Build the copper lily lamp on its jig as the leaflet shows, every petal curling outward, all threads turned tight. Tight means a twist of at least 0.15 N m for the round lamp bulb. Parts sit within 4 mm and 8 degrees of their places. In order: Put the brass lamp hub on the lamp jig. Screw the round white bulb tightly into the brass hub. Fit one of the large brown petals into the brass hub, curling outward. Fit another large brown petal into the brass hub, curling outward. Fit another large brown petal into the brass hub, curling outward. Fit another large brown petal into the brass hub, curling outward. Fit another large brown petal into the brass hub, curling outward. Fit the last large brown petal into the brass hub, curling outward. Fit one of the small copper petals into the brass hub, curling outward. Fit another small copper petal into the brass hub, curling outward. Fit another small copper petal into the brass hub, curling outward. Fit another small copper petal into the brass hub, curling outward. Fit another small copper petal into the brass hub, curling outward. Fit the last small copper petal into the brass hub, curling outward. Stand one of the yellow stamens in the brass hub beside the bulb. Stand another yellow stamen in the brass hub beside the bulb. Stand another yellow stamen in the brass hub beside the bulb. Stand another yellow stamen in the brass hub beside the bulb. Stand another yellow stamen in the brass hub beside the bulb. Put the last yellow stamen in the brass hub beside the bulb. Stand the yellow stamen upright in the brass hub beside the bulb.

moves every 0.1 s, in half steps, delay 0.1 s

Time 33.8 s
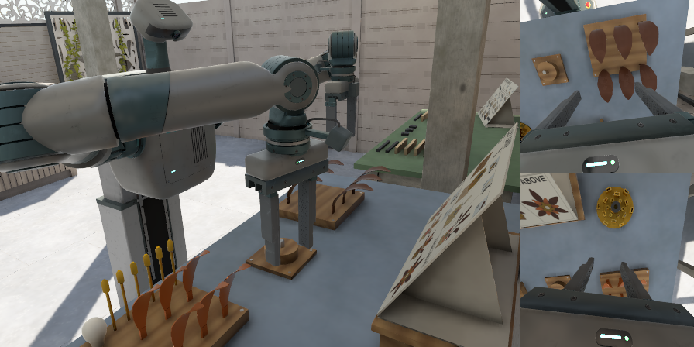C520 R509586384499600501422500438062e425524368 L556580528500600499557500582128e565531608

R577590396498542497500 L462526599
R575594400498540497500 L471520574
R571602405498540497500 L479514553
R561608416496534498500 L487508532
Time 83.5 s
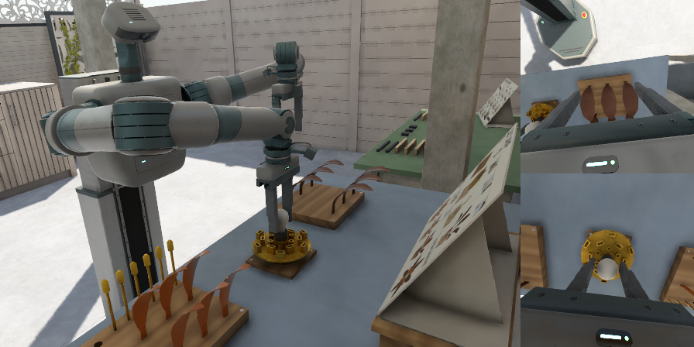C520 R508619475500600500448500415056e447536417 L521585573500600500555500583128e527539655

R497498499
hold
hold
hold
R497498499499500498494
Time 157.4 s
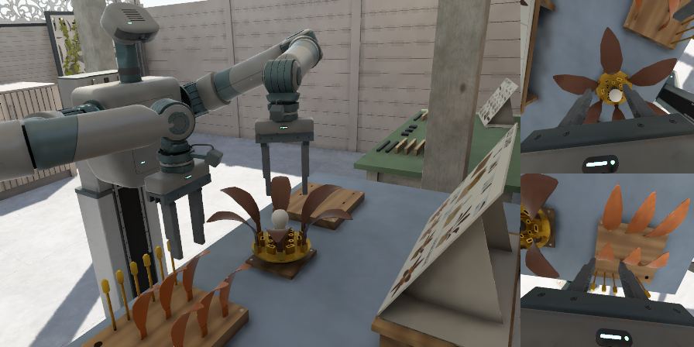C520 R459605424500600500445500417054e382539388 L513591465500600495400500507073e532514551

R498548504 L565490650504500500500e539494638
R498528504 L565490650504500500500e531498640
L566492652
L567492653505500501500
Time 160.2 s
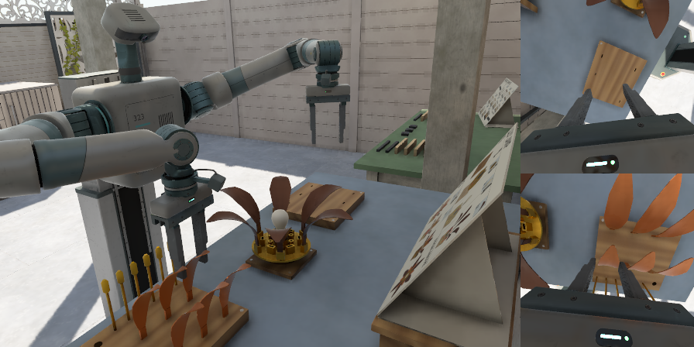C520 R458615426500600500445500417054e382543387 L550586546500600500400500507073e537522630

R498498501500500500460
R498498501500500500490
R498498501500500500490
R498498501500500500490
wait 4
R498476501
R498448501
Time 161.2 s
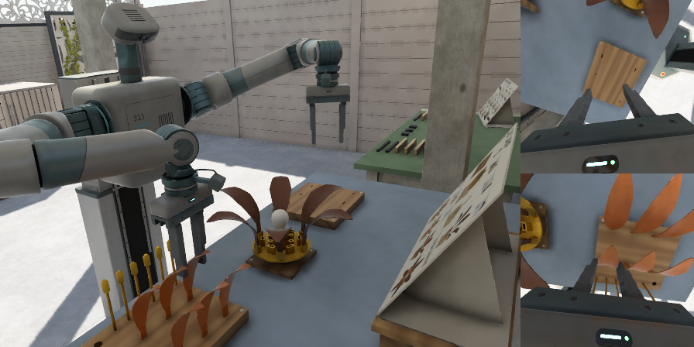C520 R458615426500600500445500417045e382543387 L550586546500600500400500507073e537522630

R502408503
R508380509500498500500
R521362520499494498500e533430515
R537360531500488500500
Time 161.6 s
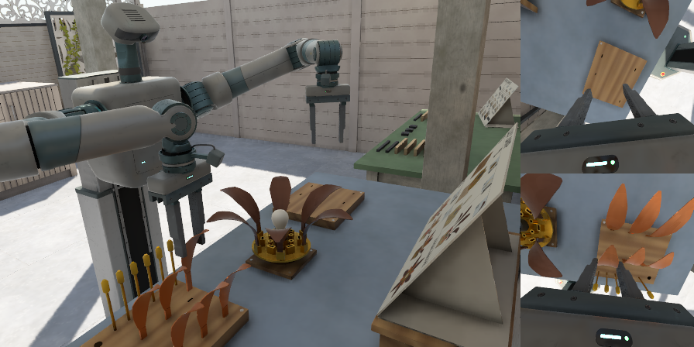C520 R459601426501600500445500416045e383538388 L550585546500600500400500507073e537522630

R558368546497484499500
R577382561498478501500
R594400574499476498500e618434545
R603418582499474498500e625442553
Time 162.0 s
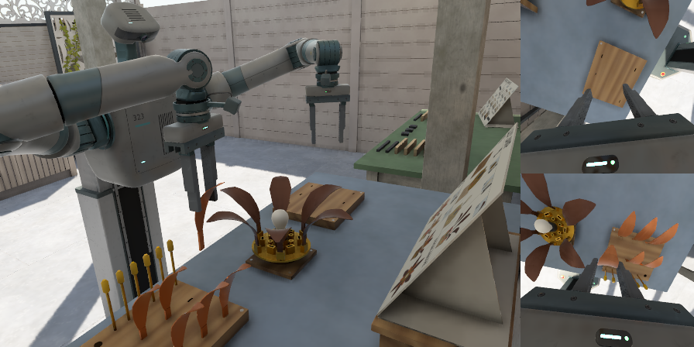C520 R469580433500600500453500412045e393526392 L550586546500600500400500507073e537522630

R612436589499474498500e629452560
R616450591499474498500e635462568
R620458594501474497500e632470575
R621466595500474496500e629476581
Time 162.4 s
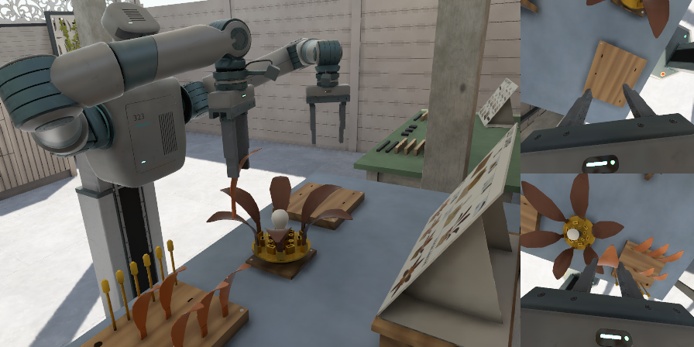C520 R488570447500600499467499406045e414517401 L550586546500600500400500507073e537522630

R622478597500472496500e624486586
R621496595498472497500e622498590
R615528589498474497500e614518585
R607558580500478496500e604536575
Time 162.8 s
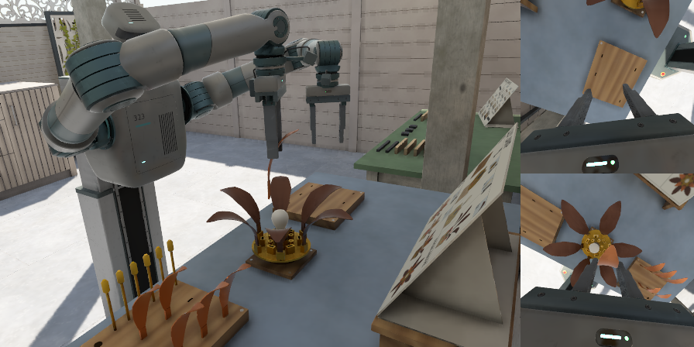C520 R508567463501600499482499402045e435514415 L550586546500600500400500507073e537522630

R584590561500482496500e580554552
R559610544501486497500e562566533
R533612524e537566511
R516602511501496497500
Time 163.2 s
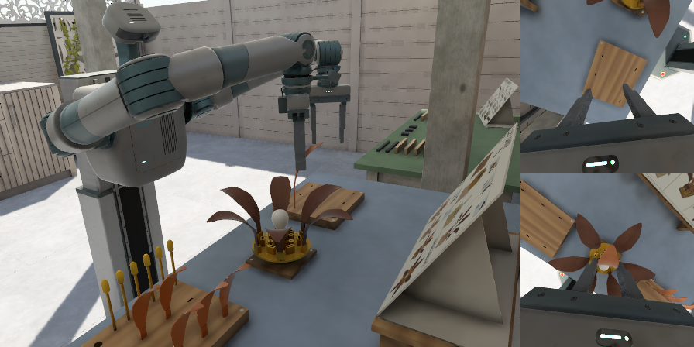C520 R522581474502600499492499400045e450520425 L550586546500600500400500507073e537522630

R504580502 L496496500
R498556501
R497532499
hold
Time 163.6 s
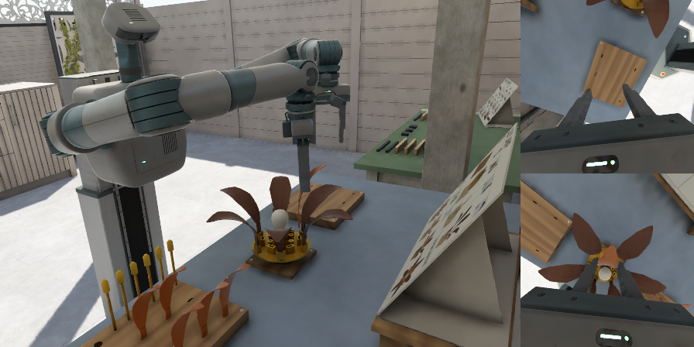C520 R524594474503600499493499400045e452528425 L550585546500600500400500507073e537522631

R497504499
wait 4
R496498498
hold
hold
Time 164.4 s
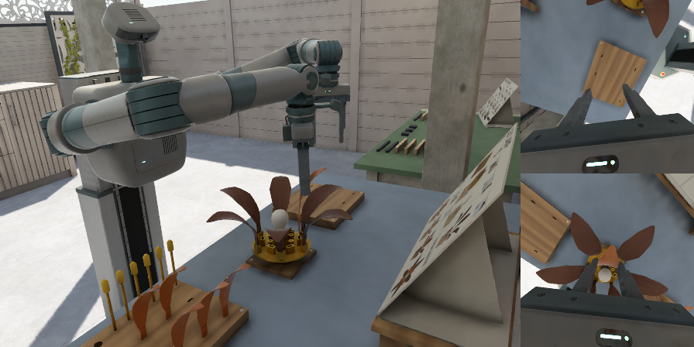C520 R524595474503600499493499400045e453530425 L550585546500600500400500507073e537522631

R496500498
R496504498
R496508498
R496510498
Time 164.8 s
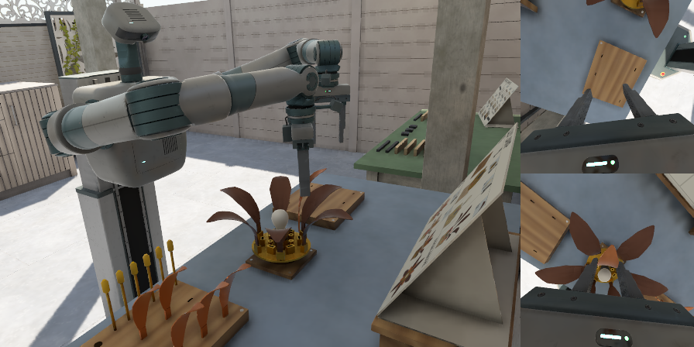C520 R524596474503600499493499400045e452530424 L550586546500600500400500507073e537522631

R499512498
R497512499
R497512499
R497512499502498499500
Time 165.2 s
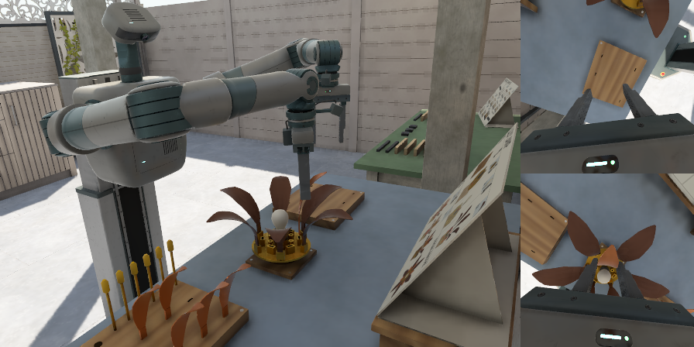C520 R524598474503600499493499400045e453531424 L550586546500600500400500507073e537522631

R497510499
R497510499
R497510499500500500500
R497512499
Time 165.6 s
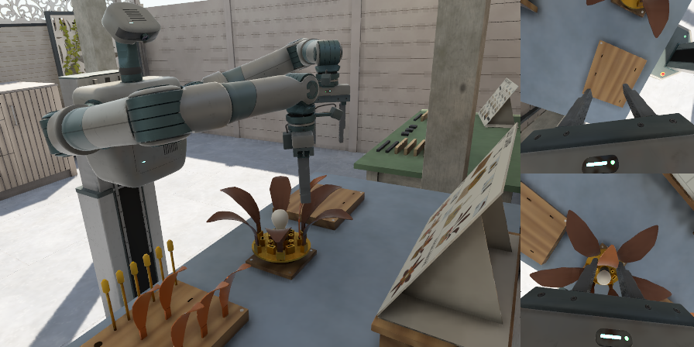C520 R524600474503600500494500400045e452533423 L550585546500600500400500507073e537522631

R497512499
R497514499
R497514499
R497514499
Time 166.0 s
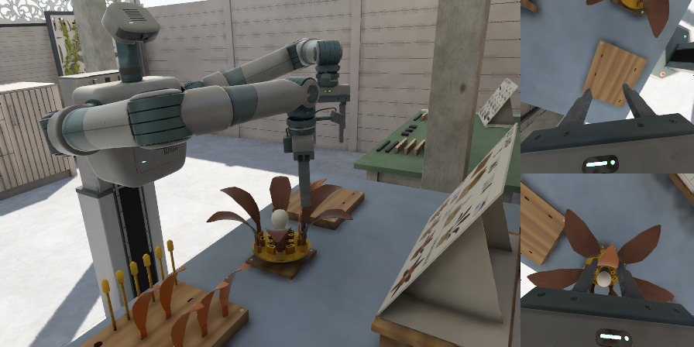C520 R524602474503600500493500400045e453534423 L550586547500600500400500507073e537522631

R497512499
R497512499
R497508499
hold
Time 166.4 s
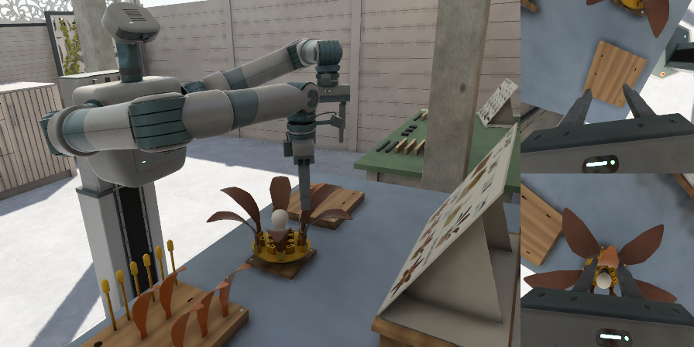C520 R524605474503600500493500400045e453536423 L550586546500600500400500507073e537522631

hold
hold
R496498498500500500510
R496498498500500500509
hold
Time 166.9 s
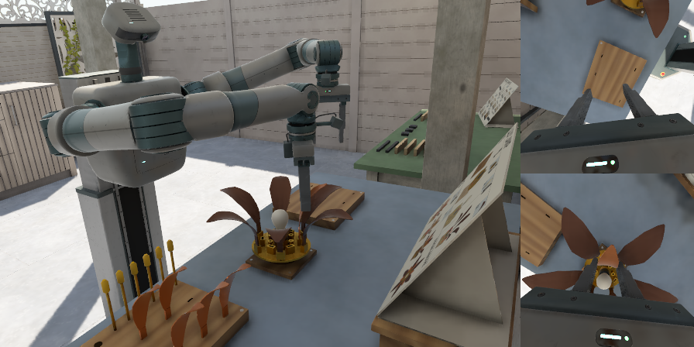C520 R524605474503600500493500400046e453536423 L550586546500600500400500507073e537522631

hold
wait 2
R498476501
R495450499
R487416487500502500500
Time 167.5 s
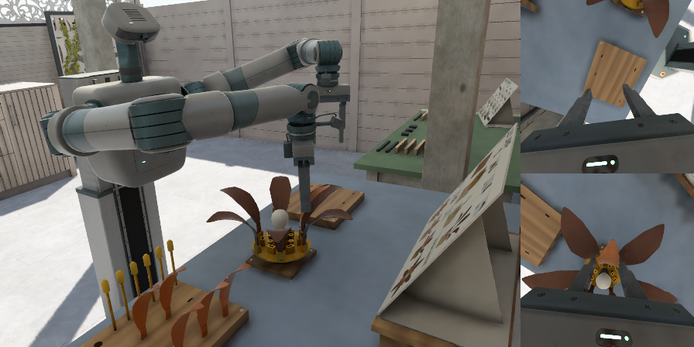C520 R524605474503600500493500400054e453536423 L550586546500600500400500507073e537522631

R474398469500504500500
R454400439500510500500
R433418412500516500500e426456444
R418442391501524502500e409468431
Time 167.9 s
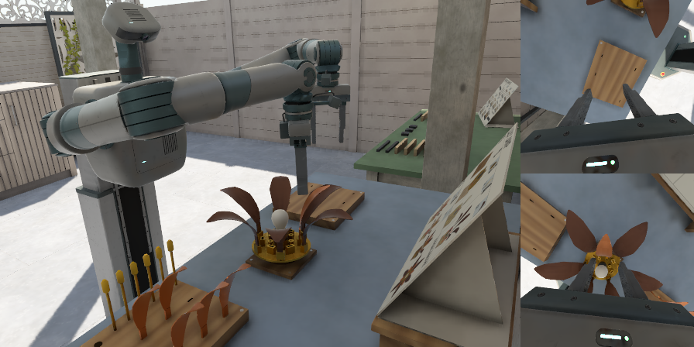C520 R521591470503600500491500400054e449528421 L550586547500600499400500507073e537522631

R411462381501528502500
R409478377501532502500
R408488375499534503500
R406496375499534503500
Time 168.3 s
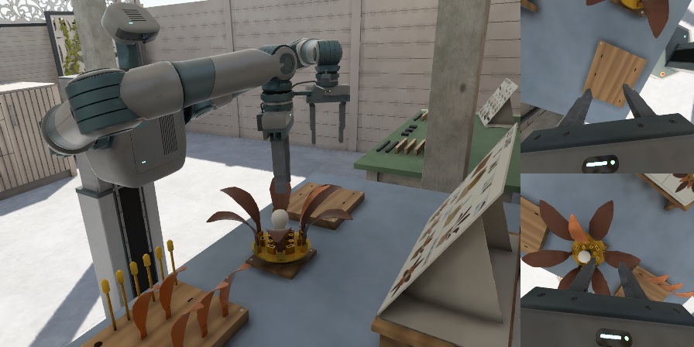C520 R508583451503600500477501403054e432524409 L550585546500600500400500507073e537522631

R406504375500532504500e392510441
R407516376502532503500
R410530379501532502500
R417556389501530502500
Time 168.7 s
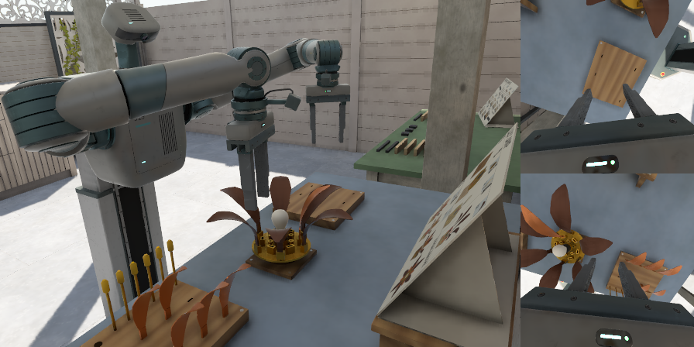C520 R493583431502600500459501409054e414526398 L550585546500600499400500507073e536522631

R427580402499524503500
R445604428499518503500
R465614453e465556481
R482610478
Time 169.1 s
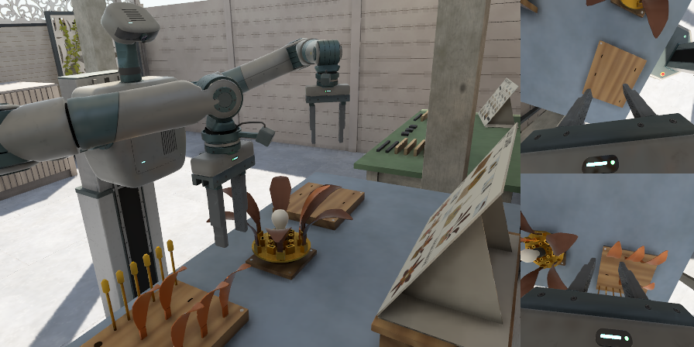C520 R481595414501600500446501416054e399534391 L549585546500600500400500507073e537522631

R492596491
R496574500
R497554502
R498530501
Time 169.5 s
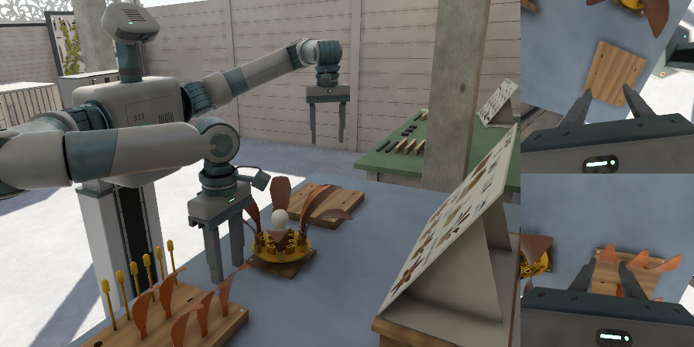C520 R479612411500600500444500417054e396542389 L550585546500600500400500507073e537522631

R498514501
hold
hold
hold
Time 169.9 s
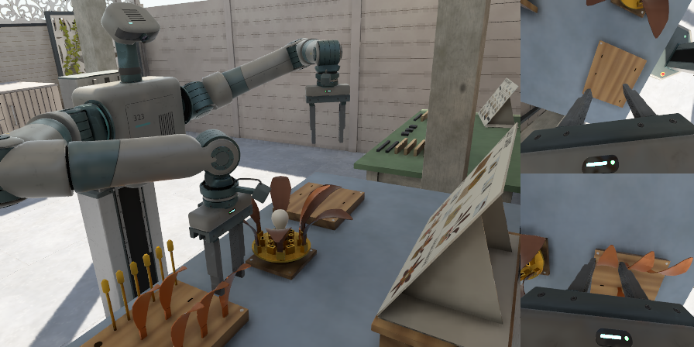C520 R479616411500600500444500417054e396544389 L550585546500600500400500507073e537522631

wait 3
R501498502
hold
hold
R498498501
hold
hold
R498498501500500500460
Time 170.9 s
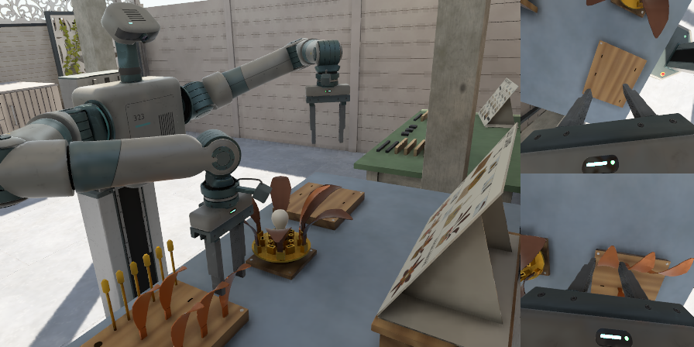C520 R479616411500600500444500417054e397544389 L550585546500600500400500507073e537522631

R498498501500500500460
R498498501500500500460
R498498501500500500490
R498498501500500500490
R498498501500500500490
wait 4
R498472501
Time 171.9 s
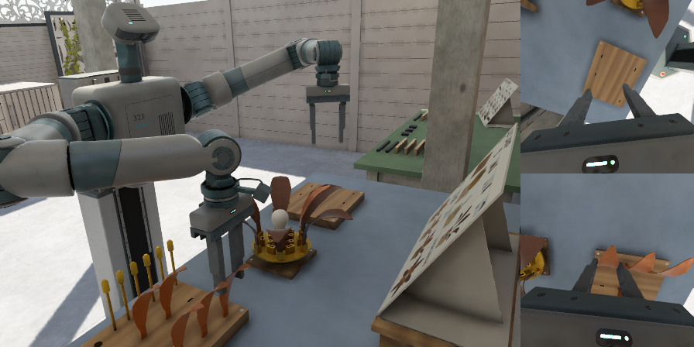C520 R479616411500600500444500417045e397544389 L550585546500600500400500507073e537522631

R498442501
R499400503499504498500
R500372507500506500500e506438510
R509352518500512500500e518424517
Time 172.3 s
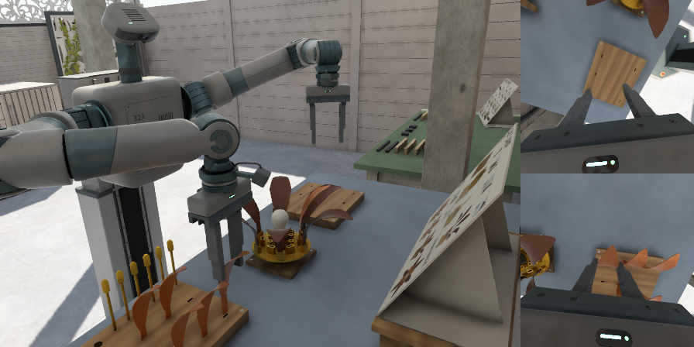C520 R479606411501600500444500417045e396541390 L550585546500600500400500507073e537522631

R519344531500518500500
R533352550499524498500
R547364570499530498500
R565392592499532498500
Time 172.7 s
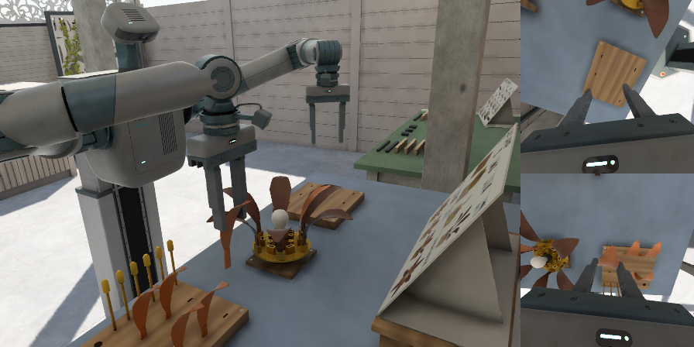C520 R483582416501600500435500424045e400528393 L550585546500600500400500507073e537522631

R579422611497534499500e604436561
R587458625497532499500e616448568
R591486632499532498500e618462571
R590516630499532498500e616482572
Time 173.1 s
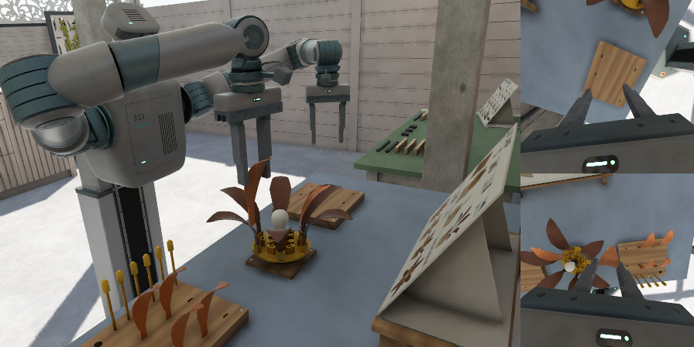C520 R496570434501600498422499437045e415517402 L550585546500600500400500507073e537522631

R587540625501532497500e612500570
R575570609501528497500e599520559
R561590589501522497500
R542600561501514497500
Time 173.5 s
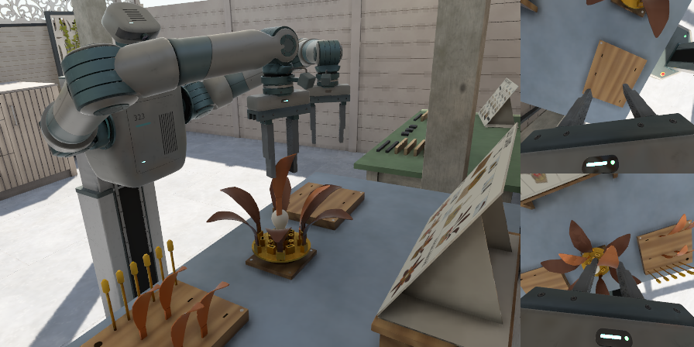C520 R510577454501600497412499452045e434515413 L550586547500600500400500507073e537522631

R523598535
R509580515
R500560504
R498534501
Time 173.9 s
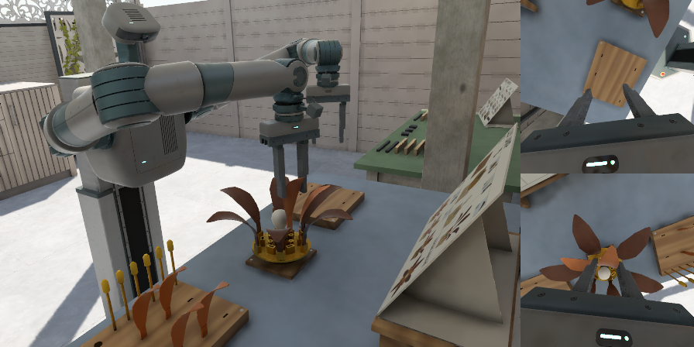C520 R515592460501600497410500456045e442522416 L550586546500600500400500507073e537522631

hold
hold
hold
hold
hold
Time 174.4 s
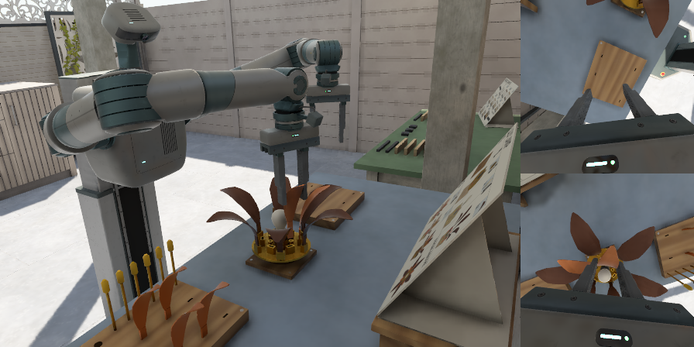C520 R515595460501600497410500456045e442525416 L550585546500600500400500507073e536522631

hold
R495498499
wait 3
R497500499
R497502499
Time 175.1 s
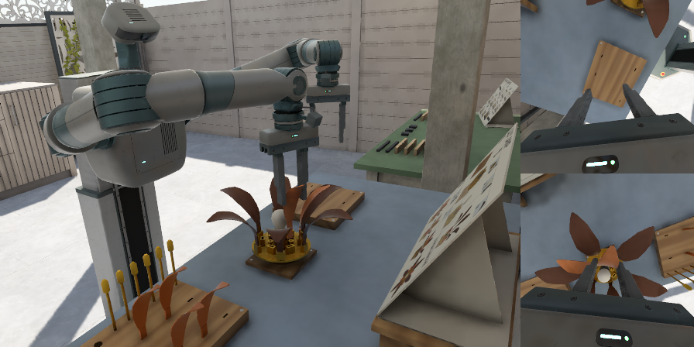C520 R515595460501600497410500456045e442525416 L550585546500600500400500507073e537522631

R497508499
R497510499
R495512499500502500500
R495512499
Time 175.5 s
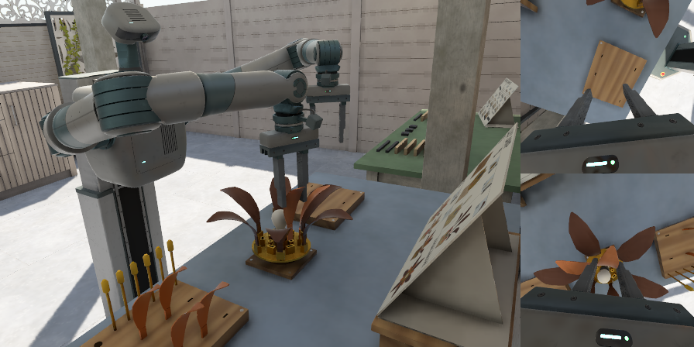C520 R515597460501600497410500456045e442526416 L550586546500600500400500507073e537522631

R496512500
R497512499
R497512499
R497512499
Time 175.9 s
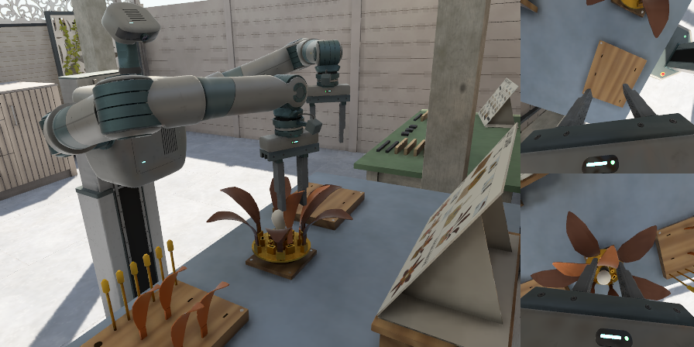C520 R515599460501600497410500457045e442527415 L550585546500600500400500507073e537522631

R497512499
R497512499
R497512499
R497514499
